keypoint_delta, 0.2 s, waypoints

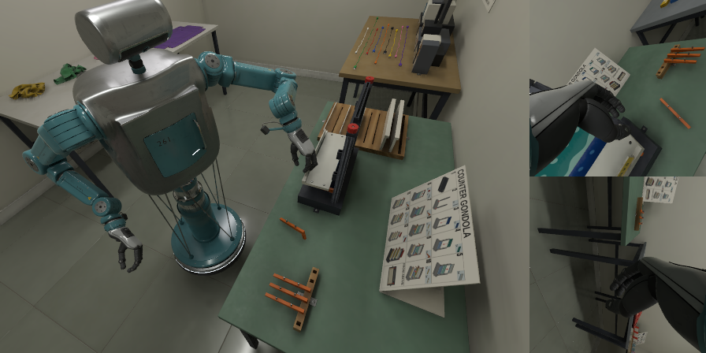R -524 810 335, -19 67 -72, 97 0 -26, 18, tips 15 31 124, 24 63 125, 6 63 125. L 99 618 609, 0 100 0, -72 0 70, 26, tips 15 -26 124, 23 -68 126, 6 -68 125. Base. Camera 1600, -4 74 67, 100 5 0

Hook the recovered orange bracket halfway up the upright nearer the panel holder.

R500500500496500501504500499t500500500i500500500m500500500 L500501500503499497497499503t500500500i500500500m500501500 B501502510
